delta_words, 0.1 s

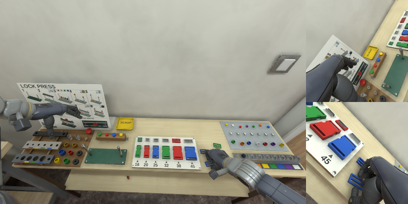R 286 685 254, 0 100 0, -17 0 99, 15, tips 17 25 107, 17 68 107, 6 44 74, -10 40 66, -21 39 60. L -348 436 311, 0 100 0, -54 0 -84, 96, tips 15 12 123, 21 -106 124, 4 -106 125, -13 -107 122, -28 -104 102. Base. Camera 1481, 0 70 71, 100 0 0

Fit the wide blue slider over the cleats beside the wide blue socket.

R right 0 tipaway 0 close 5t500503500i501495501m500500500r500500500l500500499 L right 0 B500500500
